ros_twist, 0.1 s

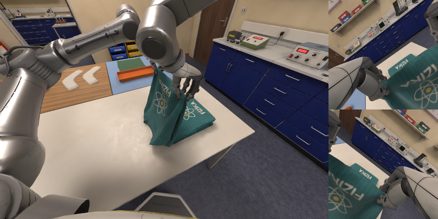R 476 -31 1115, 0 0 -100, 54 -84 0, 2, tips 16 35 135, 25 52 135, 6 55 136, -12 53 132. L 654 82 1115, -1 0 -100, -53 85 0, 3, tips 16 -34 135, 25 -52 135, 7 -55 137, -11 -52 132. Base. Head 6 46. Camera 136 9 1380, 69 7 -72, 10 -100 0

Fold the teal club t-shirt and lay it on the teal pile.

right_twist: {linear: {x: 0.052, y: -0.089, z: -0.053}, angular: {x: 0.00, y: 0.00, z: 0.00}}
right_gripper: {position: 0.000}
right_thumb: {thumb_x: 0.000, thumb_y: 0.000, thumb_z: 0.000}
right_index: {index_x: 0.000, index_y: 0.000, index_z: 0.000}
right_middle: {middle_x: 0.000, middle_y: 0.000, middle_z: 0.000}
right_ring: {ring_x: 0.000, ring_y: 0.000, ring_z: 0.000}
left_twist: {linear: {x: 0.056, y: -0.085, z: -0.059}, angular: {x: 0.00, y: 0.00, z: 0.00}}
left_gripper: {position: 0.000}
left_thumb: {thumb_x: 0.000, thumb_y: 0.000, thumb_z: 0.000}
left_index: {index_x: 0.000, index_y: 0.000, index_z: 0.000}
left_middle: {middle_x: 0.000, middle_y: 0.000, middle_z: 0.000}
left_ring: {ring_x: 0.000, ring_y: 0.000, ring_z: 0.000}
cmd_vel: {linear: {x: 0.000, y: 0.000}, angular: {z: 0.00}}
head: {pan: 0.00, tilt: 0.00}
